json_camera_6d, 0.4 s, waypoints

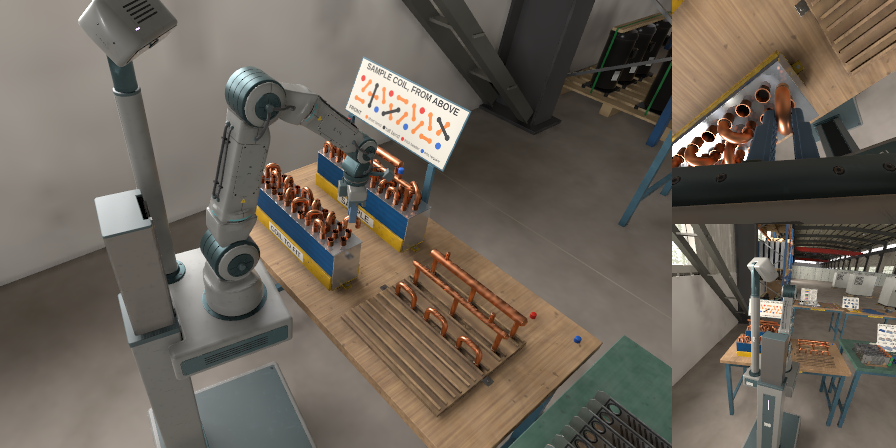R 45 -23 1372, -7 77 63, 10 63 -77, 15. Base. Camera 1097, 6 -77 -64
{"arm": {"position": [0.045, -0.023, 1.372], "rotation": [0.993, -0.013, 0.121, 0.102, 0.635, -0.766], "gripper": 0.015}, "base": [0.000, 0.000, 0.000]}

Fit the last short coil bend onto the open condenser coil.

{"arm": {"position": [0.021, -0.023, 1.407], "rotation": [0.988, -0.035, 0.148, 0.136, 0.634, -0.761], "gripper": 0.000}, "base": [0.000, 0.000, 0.000]}
